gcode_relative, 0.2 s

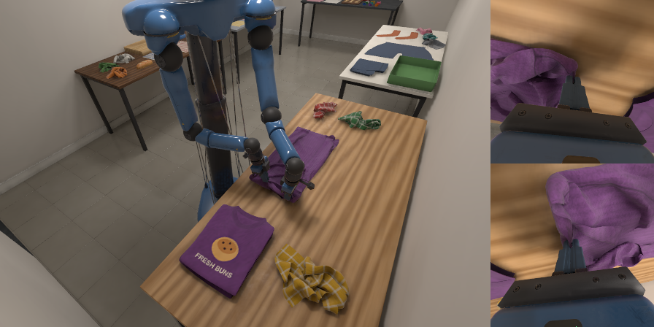R 403 60 859, 18 24 -95, -49 86 13, 4. L 546 99 845, -11 1 -99, 48 -88 -6, 3. Base. Camera 1148 -416 1798, -66 32 -68, 47 88 -4

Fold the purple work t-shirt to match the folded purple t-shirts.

T1 G91 G1 X6.0 Y-14.9 Z2.2 A3.5 B1.3 C0.5 S0.9
T2 G91 G1 X5.2 Y-7.3 Z4.2 A2.2 B-0.7 C-0.5 S1.1
